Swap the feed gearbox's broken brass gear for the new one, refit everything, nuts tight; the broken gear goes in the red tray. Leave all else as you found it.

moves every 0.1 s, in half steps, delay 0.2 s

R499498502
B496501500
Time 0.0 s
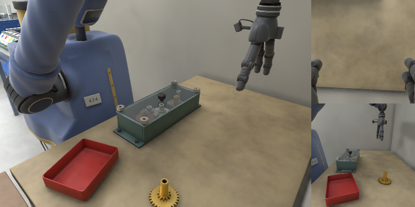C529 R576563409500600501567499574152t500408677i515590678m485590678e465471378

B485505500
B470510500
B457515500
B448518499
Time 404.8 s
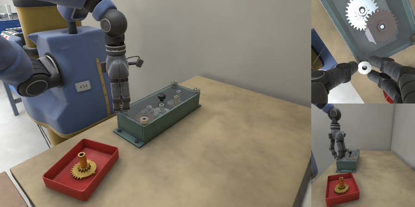C529 R468591412500600500519500402017t500480676i515519678m485519678e372477362

R502496501500602500500i500492498e500508492
R502496499500602500500
R500496500498602501500e500508492
R500496500498602499500
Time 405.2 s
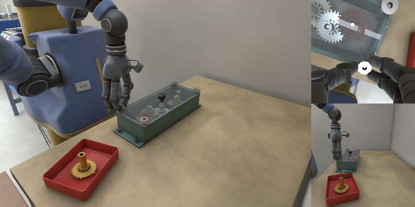C529 R469591412500600500457500410017t500480677i515519678m485519677e373479360

R500496500499602498500e496508493
R500496500500602500500
R500496500500602500500
R500496500498602501500e499510490
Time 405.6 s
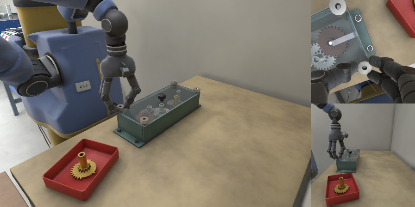C529 R469591412500600500404500471017t500480677i515519678m485519677e373480359

R498496501498602501500
R498496501498602501500e496506491
R498496501499600498500
R496496501499598498500e496508491
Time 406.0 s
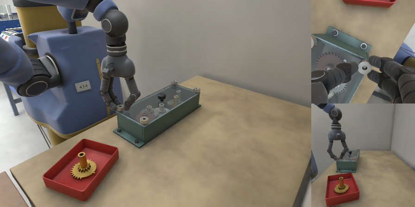C529 R469591411500600500410500543017t500480676i515519678m485519678e374482357

R496496501500598500500
R497496503498598501500e498506494
R497496503498596501500
R497496503498596501500e498508494
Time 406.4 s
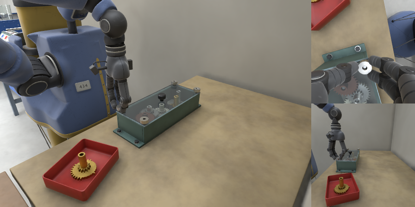C529 R469591411500600501452500588017t500480676i515519678m485520678e374483355

R497496503500596500500
R497496505499598498500e498508492
R497496505499598498500
R499496504498598501500e501504496
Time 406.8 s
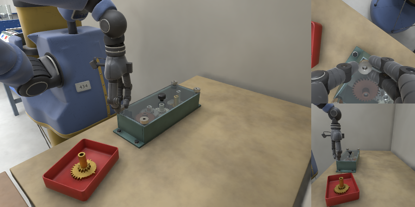C529 R468591411500600500529500596017t500480676i515519678m485519678e374485354

R499496504500596500500
R499496504500598500500e500506494
R499498504500598500500
R500496506498598501500t500512496i500491497e503504495
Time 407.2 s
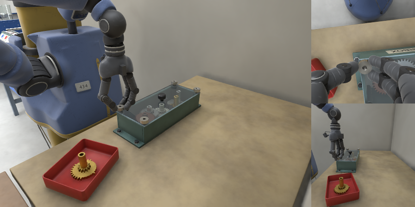C529 R468591411500600500579500561017t500480676i515519678m485519678e375486353

R501496504498596501500t500510496m500492498
R501496504500568500500t500505498i500496498m500497499
R501496502500526500500t500500499i500501500m500501500e495502497
R499496502500474500500t500499500i500502500m500502500
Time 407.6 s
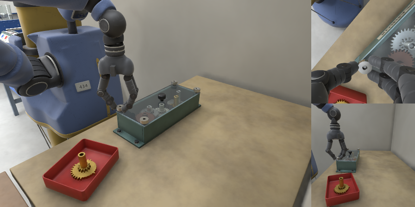C529 R468591411500600500600500495017t500480677i515520678m485519678e376487352

R499494502500432500500t500498500i500503500m500503500e493496504
R500496500500408500500t500496500i500504500m500504500
R500496500500400500500t500495500i500504500m500505500e493496504
R500498500500398500500m500503500
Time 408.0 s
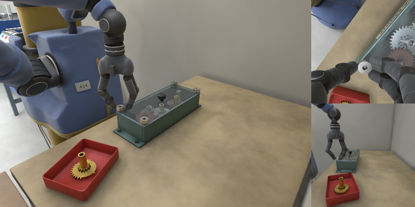C529 R468590411500600500600500496021t500478677i515522678m485522678e376486352

R502496501500400500500e493496504
R502498499500400500500
R502498501500400500500e495496505
R502498501501400502500
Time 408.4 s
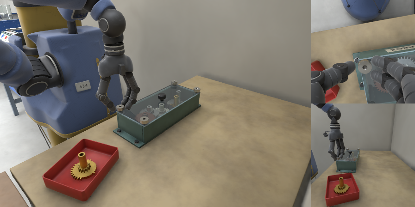C529 R468590411500600500577499564030t500473677i515526678m485526678e374485353

R502496501500402500500e497496505
R502498501500400500500
R501498504500400500500e495496505
R501498504500400500500
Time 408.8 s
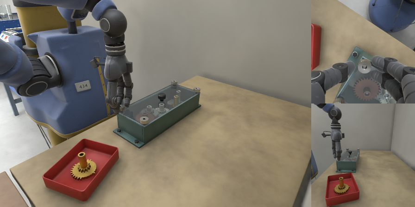C529 R468590410500600501516499599030t500473677i515526678m485526678e374484355

R501496504500402500500e496494507
R501498504500400500500
R502498506500400500500e500494506
R502498506500400500500
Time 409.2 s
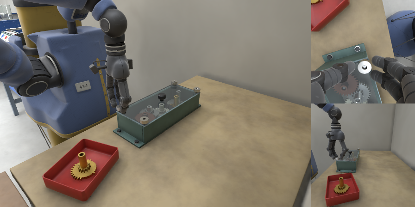C529 R469590411500600501446499584030t500473677i515526678m485526678e374483356

R502496506500400500500e496494507
R501498504500400500500
R499498504500400500500e495494505
R499498504500400500500
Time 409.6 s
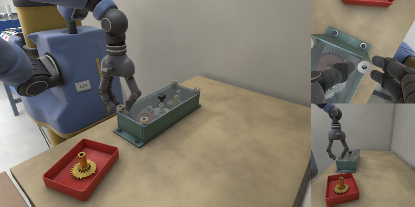C529 R469590411500600501404500527030t500473677i515526678m485526678e374481358

R500496506500402500500e493494506
R499498504500402500500
R499498504500400500500e493494506
R499498504500400500500
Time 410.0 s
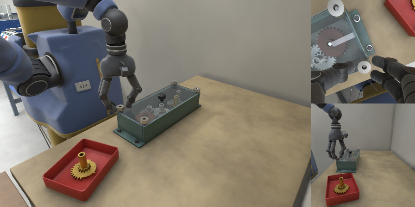C529 R469590412500600500410500457030t500473677i515526678m485526678e373479359

R497496505500400500500e491494506
R497498503501400502500
R497498503501400502500t500505500i500494500m500495500e491496506
R499498502500400500500m500490500
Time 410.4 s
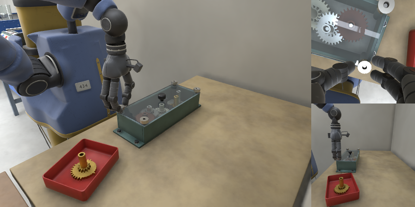C529 R469590412500600500461500408030t500473677i515526678m485526678e372478361

R497498503500402500500t500505500i500494500m500495500e491496504
R499500502500432500500t500505500i500494500m500495500
Rt500502499i500498499m500499499
Rt500505498i500494498m500496499
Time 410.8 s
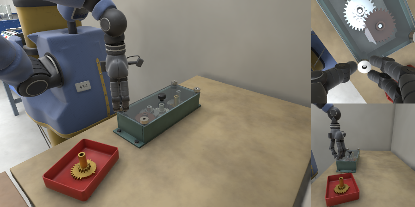C529 R468590412500600500531500405020t500478677i515521679m485519678e371477363

R501498502500500500500t500509496i500491496m500493497
Rt500511496i500490496m500492497
Rt500511496m500492497
R501498504500504500500t500512495i500490496m500491497
R501498504500534500500t500520492i500484494m500485495
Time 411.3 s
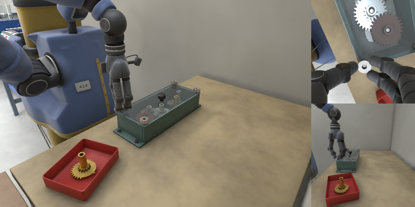C529 R468590412500600500543500410017t500479676i515519678m485518677e371476363

R501496504500572500500t500525488i500479491m500481492e500506494
R503496503500594500500
R503498503498600499500i500480492e502508491
R502498501498600499500m500481492
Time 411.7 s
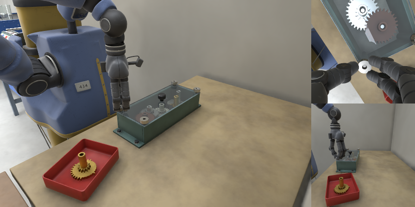C529 R468590412500600500528500404016t500480676i515519678m485517677e372477362

R502496501498602499500e502508491
R502498499500602500500
R502498499500602500500e500508492
R502496499500600500500
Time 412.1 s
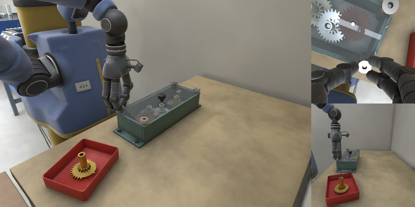C529 R469590412500600500458500409015t500481675i515519678m485517677e373478360

R502496499498600499500e500506492
R499498498498602499500
R499498498498602501500e500508492
R499498498500600500500
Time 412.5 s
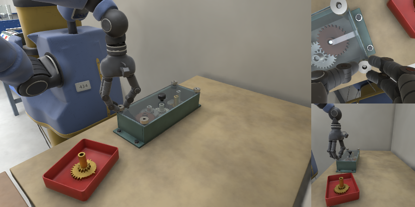C529 R469590412500600501405500469015t500481675i515518678m485517677e373480359

R498498499498600501500e498508492
R498498499498602501500
R498498499498602501500e500506494
R498498499500600500500
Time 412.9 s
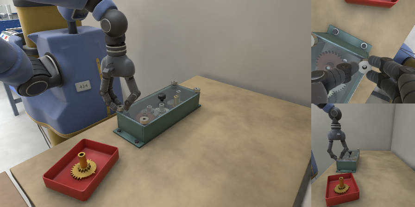C529 R469590411501600501409500541015t500481675i515518678m485517677e374482357

R496498501500600500500e498508492
R496498501498600501500
R496498501498600501500e500506494
R496498501500600500500
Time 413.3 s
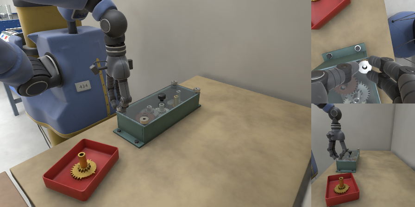C529 R469590411501600501460500592015t500481675i515519678m485517677e374483355

R497498503500586500500e496508493
R497498503500568500500
R497496503498556501500
R497498503500554500500
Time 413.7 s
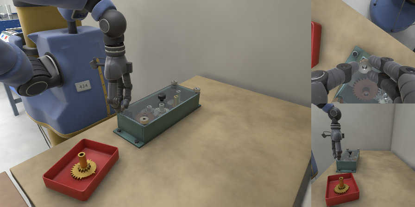C529 R468590411501600500527499596015t500481675i515519678m485517677e374485354

R497498505500554500500e499504496
R497498503500554500500t500522490m500482493
R497498505498552501500
R497498505500554500500t500523489i500479491m500481492e499504496
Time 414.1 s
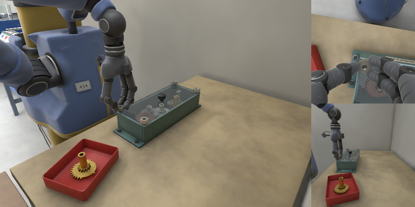C529 R468590411501600500563499577015t500481675i515519678m485517677e374485353

R499498504500554500500
R499498504500554500500
R499498504500554500500
R499498504500554500500e497506495
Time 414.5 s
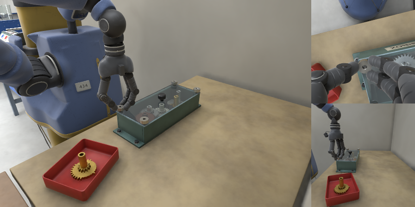C529 R468590411500600500588500547014t500481675i515518678m485517677e375485353

R499498504500554500500
R499498504500554500500
R501498502500494500500t500522490m500478491e497504497
hold
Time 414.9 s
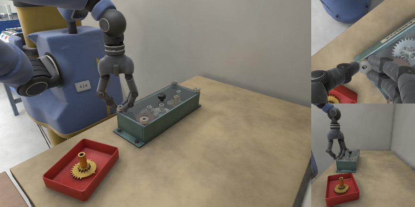C529 R468590411500600500599500511014t500482675i515517678m485518678e376486353

hold
hold
hold
Rt500518493i500484494m500484494
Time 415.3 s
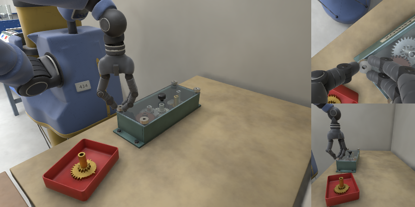C529 R468590411500600500599501513014t500482675i515518678m485518678e376486353

R499498502t500507498i500494498m500494498
Rt500499500i500501500m500501500
Rt500498500i500502500m500502500
Rt500497500i500502500m500502500
Rt500496500i500503500m500503500
R501496504t500493501i500506500m500506500
R501492504i500507499m500507500
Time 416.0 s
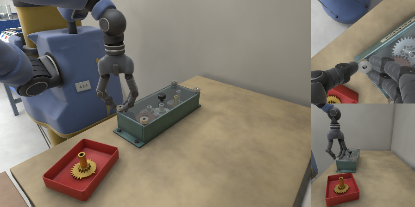C529 R468590411500600500599500513020t500479675i515521678m485521678e376486353

R501478502i500504499m500505500
R499462502499496498500t500496501i500504500m500504500
R499432502499482498500t500488500i500511500m500511500e470478520
R505410503500466500500t500480500i500519500m500518500e467460540
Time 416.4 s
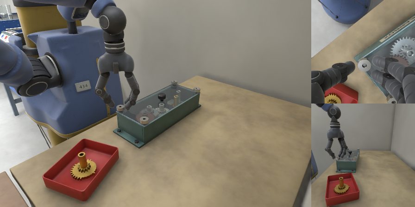C529 R468587411500600500599500514032t500473676i515527678m485527678e375485354

R531404500501456502500t500475500i500524500m500524500e478436568
R559418497501450502500t500481500i500519500m500519500e509436574
R587446494500448500500e550454557
R601478490498452501500e575476534
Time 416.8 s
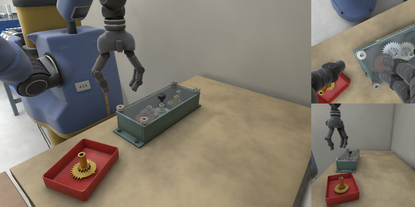C529 R470572411501600500594499534068t500454676i515544678m485544678e369477362

R588496490498462501500e572488523
R563500494499472498500e550494516
R531498498499484498500e522500505
R509498502
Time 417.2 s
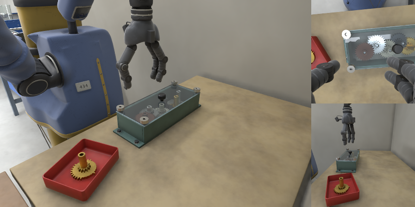C529 R490565408499600501576500565089t500443676i515555678m485555678e383469372

hold
hold
hold
hold
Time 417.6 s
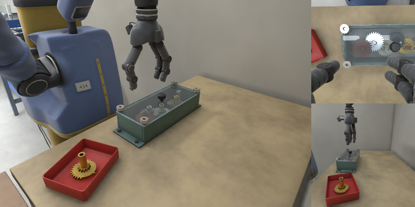C529 R492565408500600500573500569090t500443676i515555678m485555678e386469374

hold
R501500502
hold
hold
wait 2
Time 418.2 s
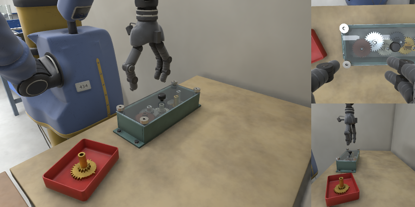C529 R492566408500600500573500569090t500443676i515555678m485555678e386469373

hold
hold
hold
hold
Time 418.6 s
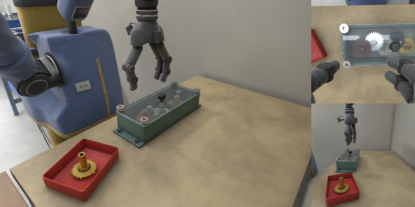C529 R492566408500600500573500569090t500443676i515555678m485555678e386469373

hold
hold
hold
hold
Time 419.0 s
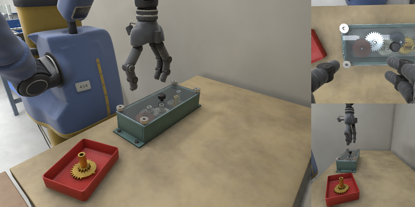C529 R492566408500600500573500569090t500443676i515555678m485555678e386469373

done
